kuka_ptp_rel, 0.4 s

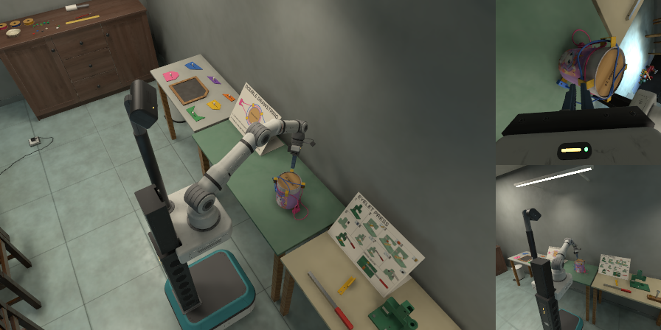R joints -14 65 59 -18 90 65, 650 71 190, -44 -42 -79, -57 -55 61, 8. Torso joints 611. Base. Camera -224 -936 1718, 33 57 -76, 86 -52 -2

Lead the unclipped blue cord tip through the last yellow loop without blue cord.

PTP_REL {A1 -1.13, A2 -1.92, A3 3.95, A4 0.20, A5 -2.25, A6 1.35}
GRIP(9.2)
